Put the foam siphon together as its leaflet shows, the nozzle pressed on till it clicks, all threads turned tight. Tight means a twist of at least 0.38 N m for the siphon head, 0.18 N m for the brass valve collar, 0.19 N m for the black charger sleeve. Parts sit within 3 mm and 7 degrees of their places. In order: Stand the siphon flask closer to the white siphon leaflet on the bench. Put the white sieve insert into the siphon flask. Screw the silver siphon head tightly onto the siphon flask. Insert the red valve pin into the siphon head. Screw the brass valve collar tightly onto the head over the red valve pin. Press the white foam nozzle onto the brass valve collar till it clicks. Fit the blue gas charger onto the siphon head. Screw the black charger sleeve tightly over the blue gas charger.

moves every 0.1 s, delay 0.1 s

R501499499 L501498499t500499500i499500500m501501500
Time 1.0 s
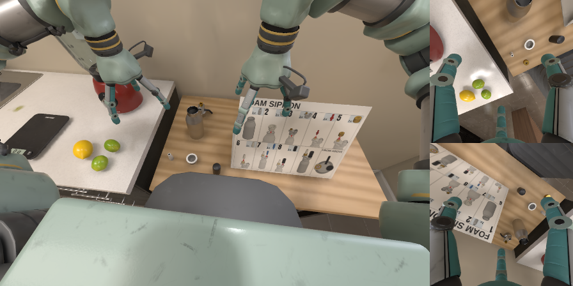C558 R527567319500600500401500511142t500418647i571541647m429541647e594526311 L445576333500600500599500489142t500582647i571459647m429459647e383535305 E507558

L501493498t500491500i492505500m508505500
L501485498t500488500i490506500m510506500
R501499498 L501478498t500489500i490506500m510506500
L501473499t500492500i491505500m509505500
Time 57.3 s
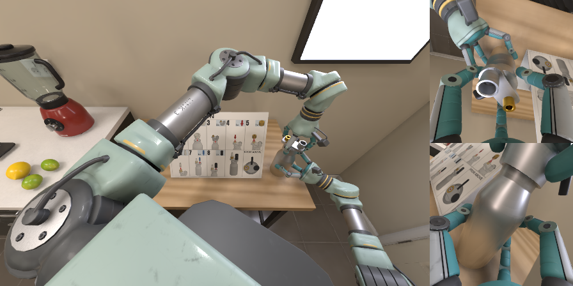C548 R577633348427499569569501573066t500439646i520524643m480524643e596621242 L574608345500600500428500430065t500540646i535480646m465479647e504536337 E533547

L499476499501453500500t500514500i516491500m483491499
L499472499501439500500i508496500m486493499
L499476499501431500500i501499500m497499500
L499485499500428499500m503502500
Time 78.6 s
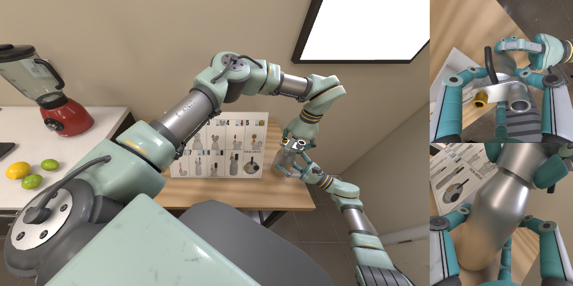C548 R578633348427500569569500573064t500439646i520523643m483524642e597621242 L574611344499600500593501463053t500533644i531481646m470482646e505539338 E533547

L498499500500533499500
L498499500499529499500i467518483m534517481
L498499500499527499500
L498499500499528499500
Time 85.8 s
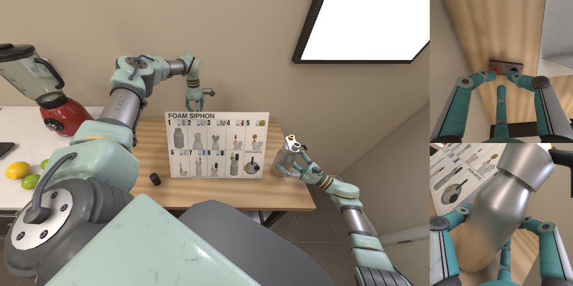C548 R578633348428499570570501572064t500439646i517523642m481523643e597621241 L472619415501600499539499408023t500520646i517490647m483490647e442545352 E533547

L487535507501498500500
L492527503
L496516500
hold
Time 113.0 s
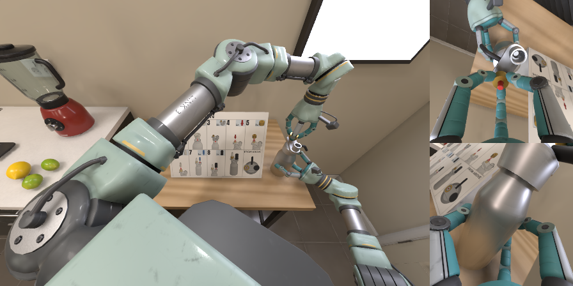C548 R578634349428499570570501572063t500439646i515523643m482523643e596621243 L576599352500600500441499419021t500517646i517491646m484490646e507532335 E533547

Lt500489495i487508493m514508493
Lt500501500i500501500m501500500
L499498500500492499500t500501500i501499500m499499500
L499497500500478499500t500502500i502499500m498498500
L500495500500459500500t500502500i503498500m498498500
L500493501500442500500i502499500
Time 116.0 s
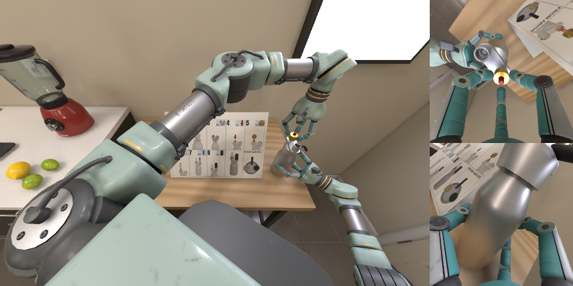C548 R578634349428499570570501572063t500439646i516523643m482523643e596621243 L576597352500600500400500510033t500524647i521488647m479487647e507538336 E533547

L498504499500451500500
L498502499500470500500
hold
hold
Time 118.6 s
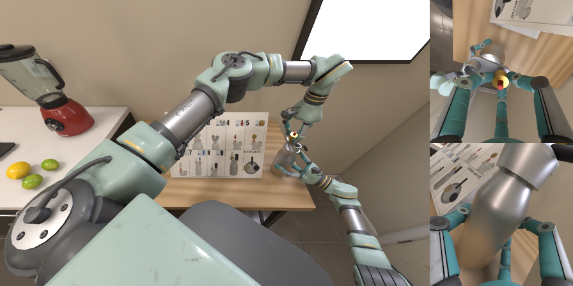C548 R578634349428499570570502572063t500439646i516523643m482523643e596621243 L576600352500600500444501583022t500519646i517487647m485493646e507538336 E533547

Ri501484498m497482498 L499499499501580500500t500484492i481519487m518507489
L499499499501580500500t500484493i482519488m517507490
L498499499500580500500t500482491i479520485m520508488
L498499500500580500500t500480490i477522483m522510486
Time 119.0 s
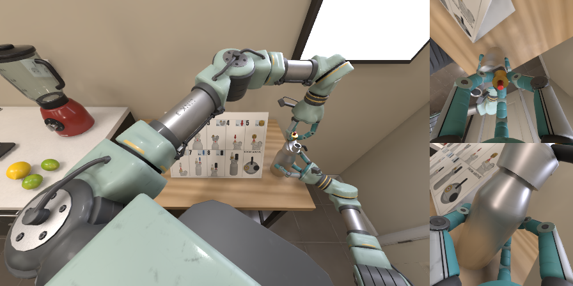C548 R578634349428499570570502572063t500439646i516523643m482523643e596621243 L576600352500600500527500596022t500519646i517487647m485492646e507536336 E533547

L498499500500580499500t500478489i475523481m525511484
L498499500500580499500
L497499500500580499500i475523482
L497499500500580499500
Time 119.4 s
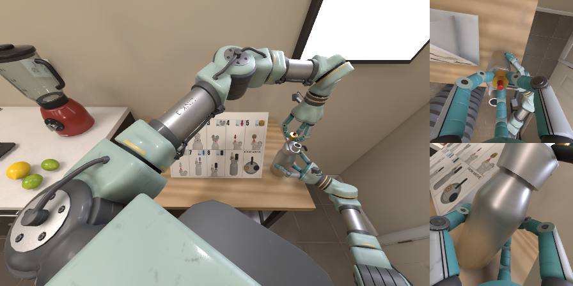C548 R578634349428499570570502572063t500439646i516523643m482523643e596621243 L576600351500600500591500541021t500518646i517487647m485491646e507535336 E533547

L498499501501580499500
L498499501501580499500
Ri502484499m496482499 L498499501501580500500
L498499501500580500500
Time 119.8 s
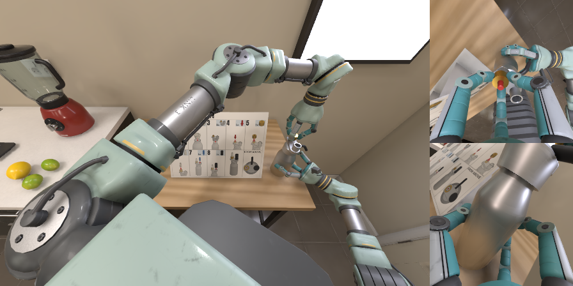C548 R578634349428499570570502572063t500439646i516523643m482523643e596621243 L576600351501600500594499466021t500519646i517488647m485491646e507534336 E533547

L499499501500580500500
L499499501500580500500
Rt500524499i504485499m495484499 L499499501500581500500
Rt500523499i505485499m494485499 L499499501501579500500
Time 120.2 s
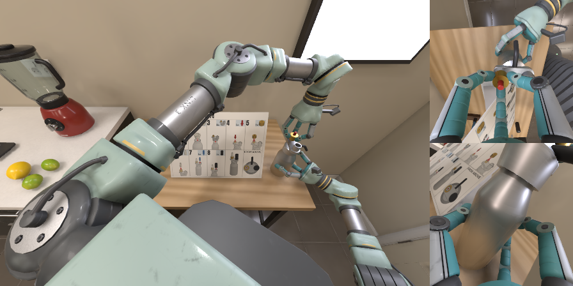C548 R578634349429499570570502571063t500439646i516523643m482523643e596621243 L576600352500600500524500403021t500519647i518490647m486491646e507533335 E533547

Ri505486499 L499499500500571499500
Rt500522499m493486500 L499499500500559499500
Rt500524499i503485498m495484499 L499499500500540500500
Rt500526498i501483497m498482498
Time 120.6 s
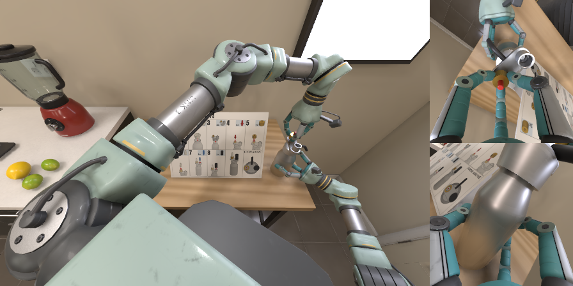C548 R578634349428499570570502572063t500439646i516523643m482523643e596621243 L576600352500600499451500413021t500519647i518490647m486491646e507533335 E533547

Rt500528498i499482497m499481497
Lm522513485
hold
hold
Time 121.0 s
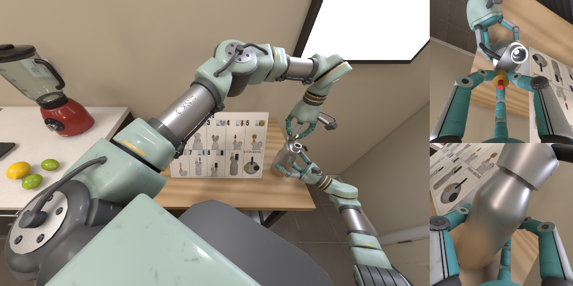C548 R578634349428499570570502572062t500439646i516522642m482523643e596621243 L576600352500600500440500420021t500519647i519490647m486491646e507533335 E533547

Ri500483497m498482498 L500498499t501483491i479515487m517510489
L500497499500497499500t500494498i493506497m506504497
L500495499500485499500t500501500i501500500m499500500
L500494499500469500500t500502500i502499500m498499500
L500492499500449500500t500502500i502498500m497498500
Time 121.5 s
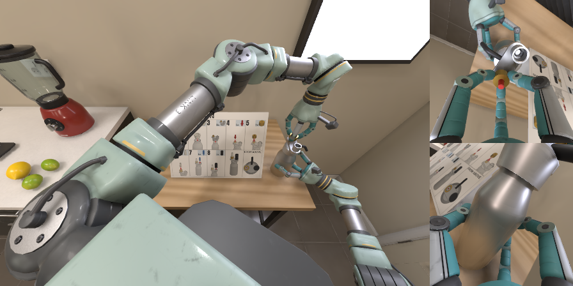C548 R578634349428499570570502572062t500439646i516522642m482523643e596621243 L576600352500600499446500416025t500522648i520490647m485491646e507533335 E533547

L501491498500434500500t500503499i503498499m497498499
L500492498500426500500i502498500
L500494498500422500500
L499496499500421500500
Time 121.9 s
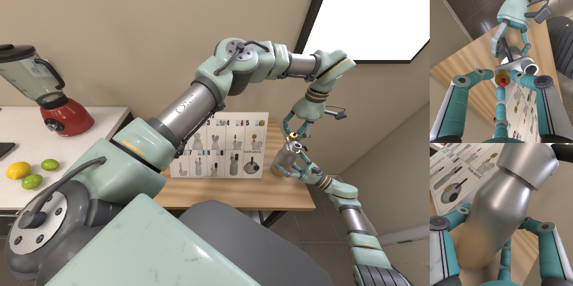C548 R578634349428499570570502572062t500439646i516522642m482523643e596621243 L576597352500600500513500401032t500525647i522488647m482488645e508532334 E533547

L499498499500420500500m498499501
L498499499500420500500
L498499499500420500500t500499500i499500500e502508501
Rt500527498i501483498m497481498 L498499499500420500500
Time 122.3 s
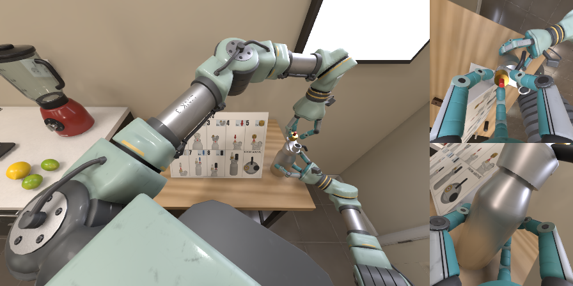C548 R578634349428499570570502572062t500439646i516522642m482523643e596621243 L576597352500600500590500456033t500525647i522488647m480487646e508532334 E533547

L498499499500420500500
L498499499500420500500m499500500
L498499499500420500500
L499499500500420500500
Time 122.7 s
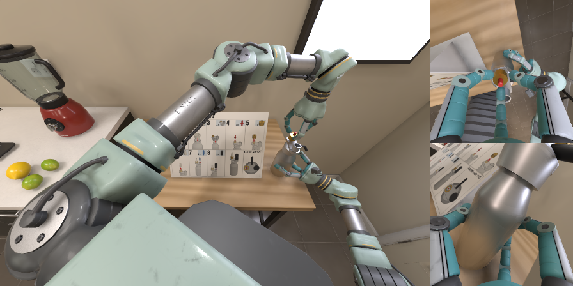C548 R578634349428499570570502572063t500438646i516522643m482523643e596621243 L576597352500600500595500530032t500524647i521488647m480487646e507533335 E533547

L499499500500420500500
L499499499500420499500
L498499499500420500500
L498499499500420500500
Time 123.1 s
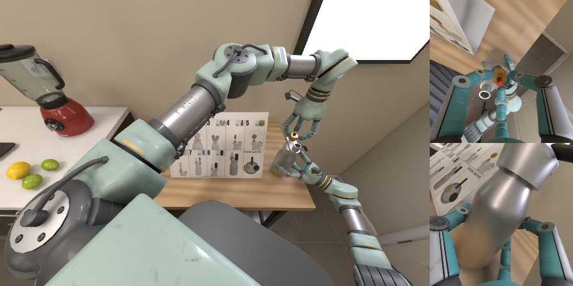C548 R578634349428499570570502572063t500438646i516522643m482523643e596621243 L577597352500600500528500596033t500524647i521488647m479487646e507534335 E533547

L498499499499420500500
L499499499500420500500
L498499499500420500500
L498499499500420500500
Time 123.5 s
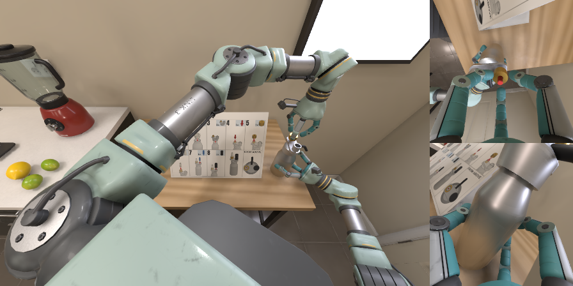C548 R578634349428499570570502572063t500438646i516522643m482523643e596621243 L577597352500600500444500583033t500524647i521488647m479487646e507535335 E533547

L498500499500420500500
L498501499500420500500
L498503499500421500500
L498504499500429500500
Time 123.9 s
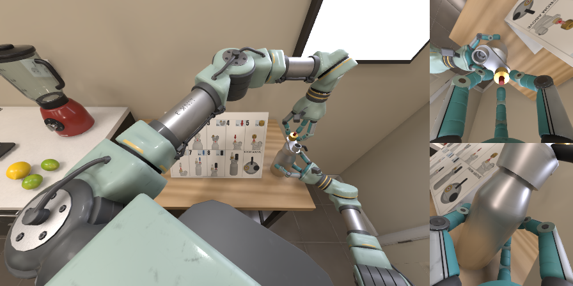C548 R578634349428499570570502572063t500438646i516522643m482523643e596621243 L576597352500600500402500521033t500524647i521488647m479487646e507536336 E533547

L498504499500441499500
L499503499500461499500
L499502500500479500500
L499500500500491500500
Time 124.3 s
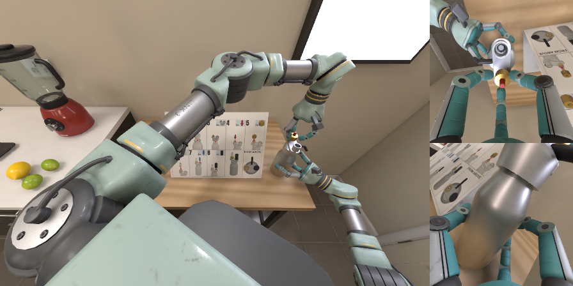C548 R578634349428499570570502572063t500438646i516522643m482523643e596621243 L576599352500600500409500459033t500524647i521488647m479487646e507539336 E533547

hold
hold
hold
L498500499i495502500m503502501
L498500499500503500500i495503500m508505501
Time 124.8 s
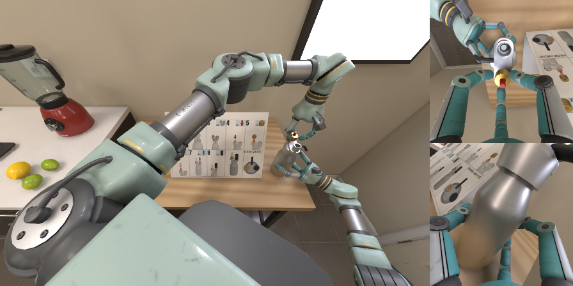C548 R578634349428499570570502572063t500438646i516522643m482523643e596621243 L576599352500600500410500457033t500525647i521488647m479487646e507539336 E533547

L498500499500515500500i495503500m504503500
L499500499500531500500i495503500m505504500
L499500498500550500500t500495499i493504497m506504497
L498500498500565500500t500486495i484510491m516509491
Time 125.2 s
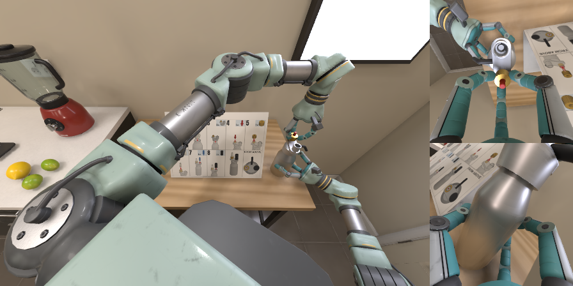C548 R578634349428499570570502572063t500438646i516522643m482523643e596621243 L577599352500600500403500475026t500525647i516490648m483491647e507538336 E533547

L498500498500574500500t500478490i477515483m525513483
L497499499500578500500t500478489i477517482m526513482
L497499499500579500500t500484493i485515489m518509489
L497499499500580499500t500485493i487515490m517508490
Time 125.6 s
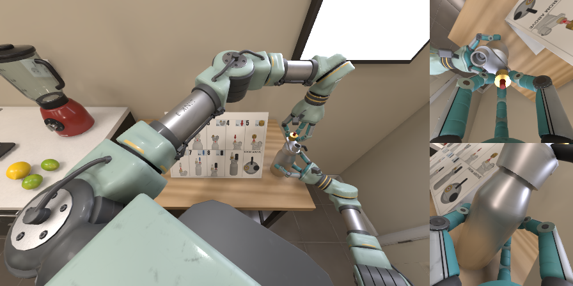C548 R578634349428498570570502572063t500438646i516522643m482523643e596621243 L576600351500600500414500551021t500522646i513488646m486492646e507537336 E533547

Rt500527499i501483498m496482499 L497499500500580499500i487516490
L497499500501580499500t500483492i483517488m519510488
L497499500501580500500t500481491i480518485m521512486
Ri502483498 L497499501501580500500t500480490i478520483m523513484
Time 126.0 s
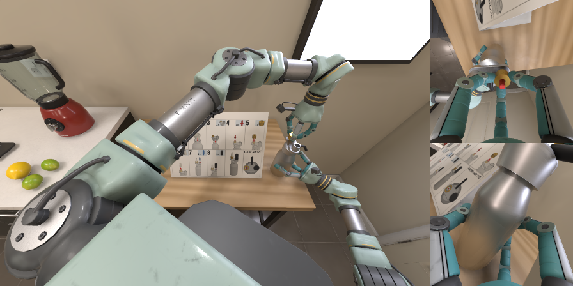C548 R578634349428499570570502572063t500438646i516522643m482523643e596621243 L576600351501600500484500599021t500522646i515489646m487491646e506536336 E533547

Rt500526499i502484498m495483499 L498499501501580500500
Rt500525499i503484498 L498498502500580500500
Rm494484499 L498498501500580499500t500480490
Rt500524499 L498498502500580499500
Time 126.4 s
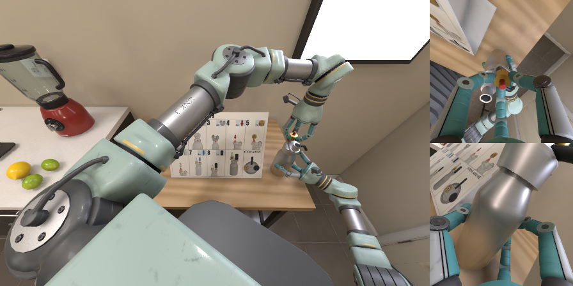C548 R578634349428499570570502572063t500438646i516522643m482523643e596621243 L576600351500600500557500582021t500522646i514489646m487491645e507535336 E533547

L499498502501580499500
Rt500525499m496483499 L499498502501580499500i479521483
Rt500527499i501483498m497482499 L500498502501580499500
Rm498482498 L500498501501580500500
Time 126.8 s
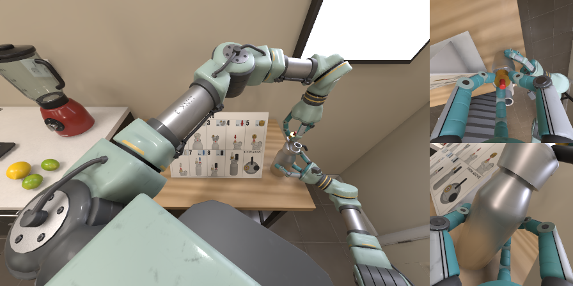C548 R578634349429499570570502571063t500438646i516523643m482523643e596621243 L576600352500600500600500498021t500522646i514489646m487491645e507534336 E533547

L500498501501580500500
Rm497482498 L500499500500580500500
L501499500500580500500
Rt500526499i503484498m495483499 L501499500500580499500i480522483m522513485
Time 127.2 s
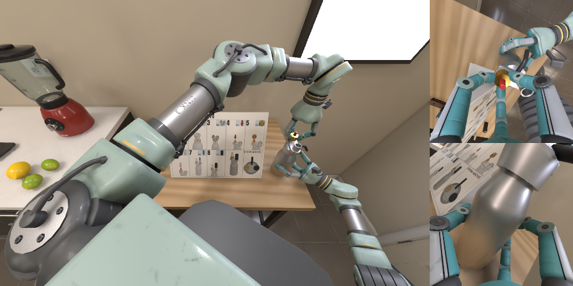C548 R578634349429499570570502571063t500438646i516522643m482523643e596621243 L576600352500600500563500422021t500522646i514489646m487491645e507533335 E533547

L501498500500580499500
L501499499500579499500
L500499499500571500500
Rt500527499i502483498m496482498 L500499498501560500500
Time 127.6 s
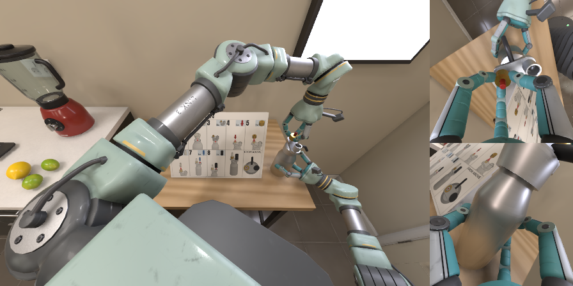C548 R578634349428499570570502572063t500438646i516522642m482523643e596621243 L576600352500600499482500402021t500523646i515490646m487492645e508533335 E533547

L500498498500540500500
Lt500478489m521512486
Rt500528498i500483497m497482498 L500498498500509500500
Rm497481498
